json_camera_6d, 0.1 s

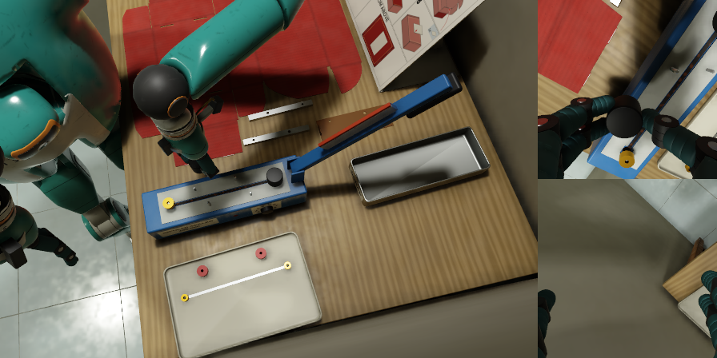R -335 146 543, -19 70 69, 54 -51 67, 126, tips 0 -75 146, 12 74 147, -12 74 147. L -130 -32 757, 5 35 94, 68 67 -29, 22, tips 0 19 145, 12 -19 146, -12 -21 146. Base. Camera 829, -5 -34 -94
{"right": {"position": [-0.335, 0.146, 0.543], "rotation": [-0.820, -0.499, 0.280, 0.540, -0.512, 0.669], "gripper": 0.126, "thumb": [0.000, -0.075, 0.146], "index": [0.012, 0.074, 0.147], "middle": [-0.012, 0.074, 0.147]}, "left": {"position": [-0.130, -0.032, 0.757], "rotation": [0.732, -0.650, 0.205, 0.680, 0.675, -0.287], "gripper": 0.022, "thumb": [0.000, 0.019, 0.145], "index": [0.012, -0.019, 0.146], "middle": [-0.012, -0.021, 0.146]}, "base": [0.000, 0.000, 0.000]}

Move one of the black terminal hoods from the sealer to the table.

{"right": {"position": [-0.335, 0.146, 0.543], "rotation": [-0.820, -0.499, 0.280, 0.540, -0.511, 0.669], "gripper": 0.126, "thumb": [0.000, -0.075, 0.146], "index": [0.012, 0.074, 0.147], "middle": [-0.012, 0.074, 0.147]}, "left": {"position": [-0.112, -0.050, 0.765], "rotation": [0.624, -0.743, 0.244, 0.780, 0.571, -0.255], "gripper": 0.007, "thumb": [0.000, -0.002, 0.136], "index": [0.012, -0.004, 0.141], "middle": [-0.012, -0.002, 0.139]}, "base": [0.000, 0.000, 0.000]}
